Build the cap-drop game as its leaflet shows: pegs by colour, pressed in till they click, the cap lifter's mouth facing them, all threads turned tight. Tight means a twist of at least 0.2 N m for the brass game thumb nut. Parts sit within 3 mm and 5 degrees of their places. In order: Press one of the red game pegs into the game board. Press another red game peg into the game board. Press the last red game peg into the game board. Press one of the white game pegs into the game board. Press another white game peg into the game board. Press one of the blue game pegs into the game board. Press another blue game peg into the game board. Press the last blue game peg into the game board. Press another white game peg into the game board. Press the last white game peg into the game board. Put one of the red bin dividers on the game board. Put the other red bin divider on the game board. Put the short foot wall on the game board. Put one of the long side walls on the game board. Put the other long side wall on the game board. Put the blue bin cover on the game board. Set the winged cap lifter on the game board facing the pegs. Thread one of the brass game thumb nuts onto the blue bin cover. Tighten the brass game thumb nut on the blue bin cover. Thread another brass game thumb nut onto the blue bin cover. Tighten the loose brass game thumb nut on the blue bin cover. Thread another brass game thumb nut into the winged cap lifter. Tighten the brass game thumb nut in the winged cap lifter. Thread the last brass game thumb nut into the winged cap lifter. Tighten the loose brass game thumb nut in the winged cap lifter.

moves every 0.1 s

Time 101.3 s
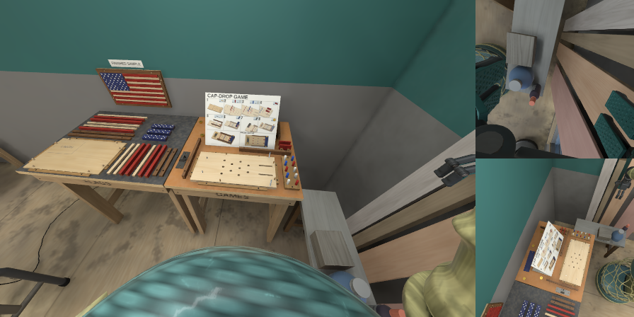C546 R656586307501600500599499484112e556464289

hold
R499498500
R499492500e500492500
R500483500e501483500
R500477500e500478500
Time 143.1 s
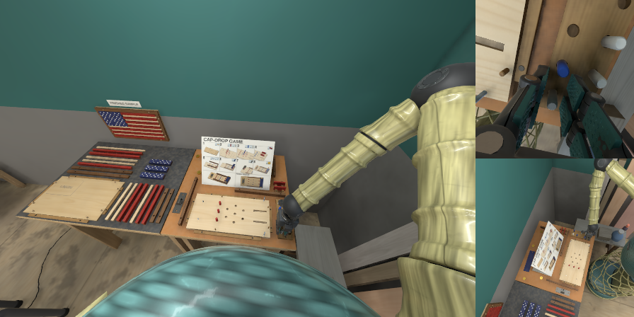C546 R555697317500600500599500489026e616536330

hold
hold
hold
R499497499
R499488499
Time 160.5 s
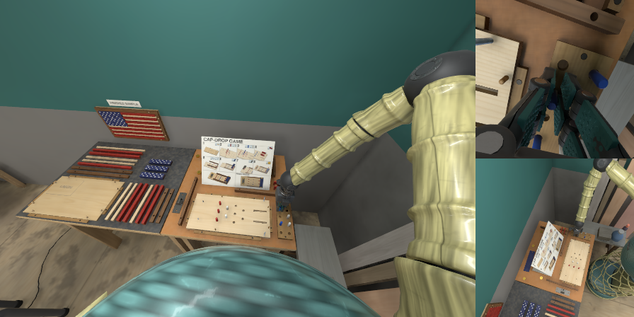C546 R559697347500600500600500490011e609531331

R499498499
R499488499e504491495
R497478500e504483491
R485477502e495483495
R471483502e483489503
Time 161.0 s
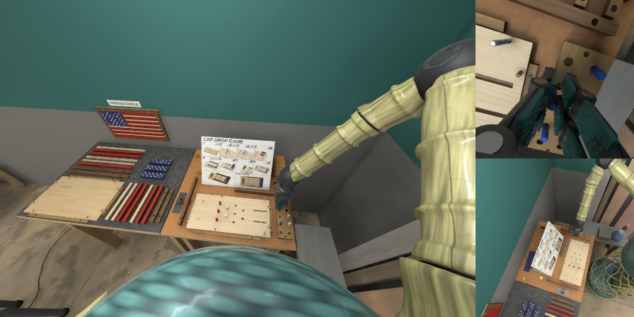C546 R554689347500600500599500490011e609526329

R460490504e474494510
R453495505e468501514
R451498505e466504515
R451499505e465506515
R451500505e465507514
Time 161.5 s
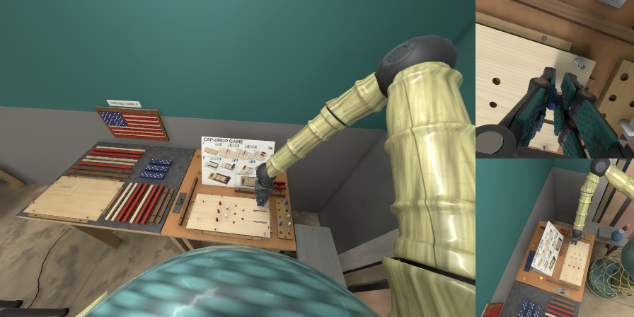C546 R529688350500600500599500490011e592526336

R450500504e465508512
R451501505e466508511
R452502505e466509510
R457505504e469513510
R464508502e474513508
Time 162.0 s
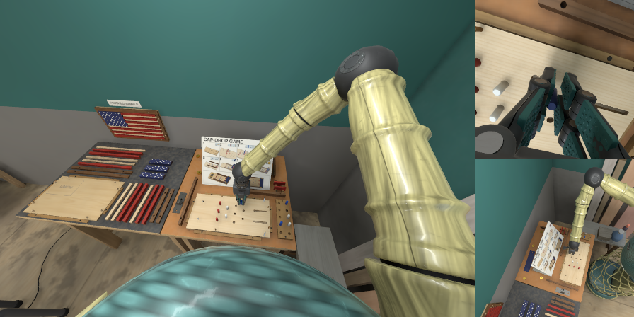C546 R505689352501600500599499490011e574532342

R476509502
R487510501
R495506501
hold
R500500500
hold
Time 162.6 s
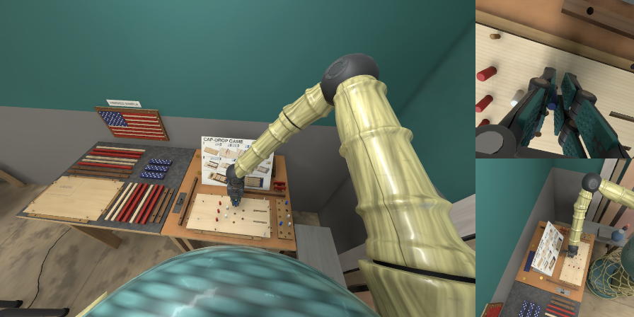C546 R499692352500600500600500490011e567535344

hold
R500502499
R501504499
R501504499
R500504500
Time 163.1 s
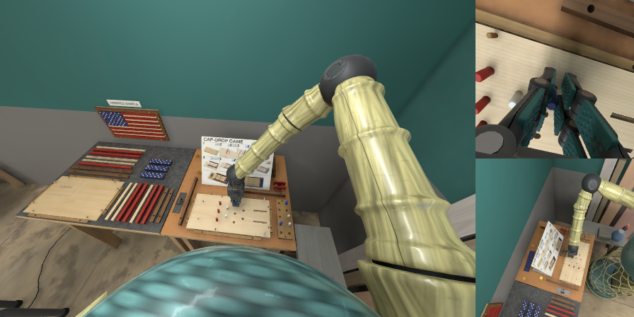C546 R499694352500600500599500490011e567536344

R499506500
R499508500
R500508500
R500508499
R500509499e500507502
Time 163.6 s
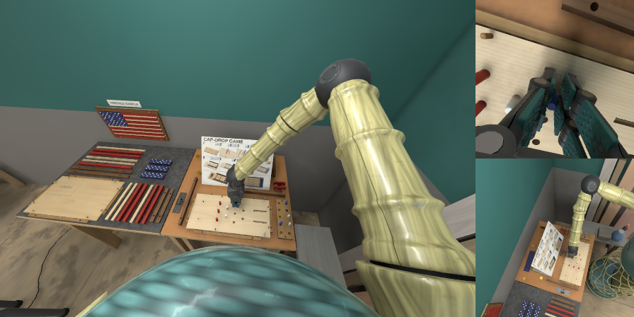C546 R499697353500600500599500490011e565538345

R500509499e500510503
R500507499e500507502
hold
R500500499
R500495499
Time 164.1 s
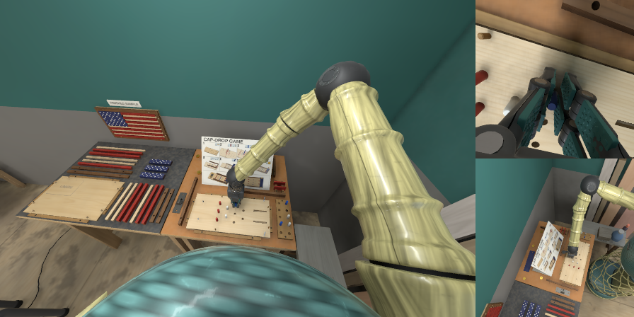C546 R499697352500600500599500490011e566539345

R500494499
R499495500
hold
hold
R500500500
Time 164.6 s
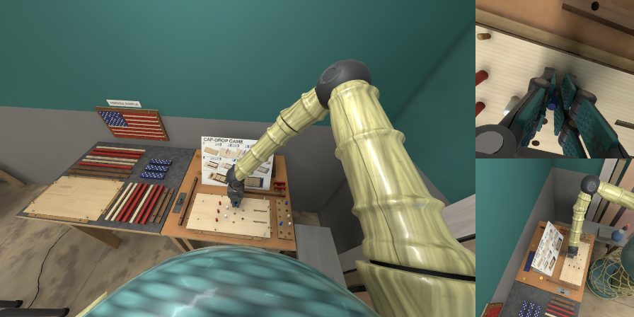C546 R499697352500600500600500490011e566538345

R500501500500500500515
hold
hold
hold
R500498500
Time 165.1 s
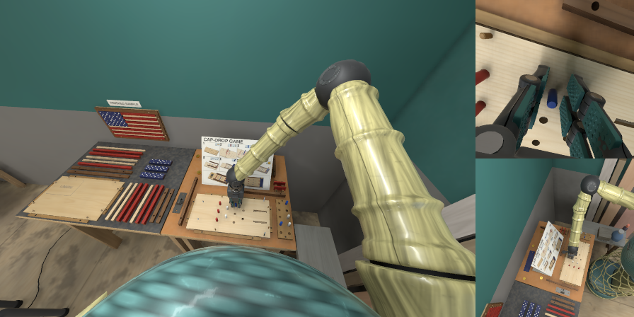C546 R499697352500600500600500490026e566539345

R500486500
R502474498e511481493
R515476492e519478491
R531486486e524481491
R541494483e527484491
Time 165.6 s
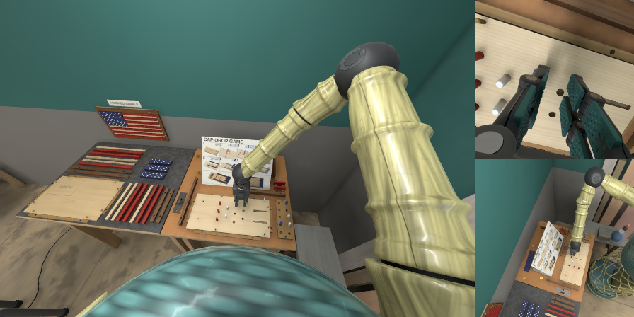C546 R508687348500600500600500490026e573530342

R544497481e528487490
R545499479e529489490
R545499479e530490489
R545500479e531492489
R545501480e533494488
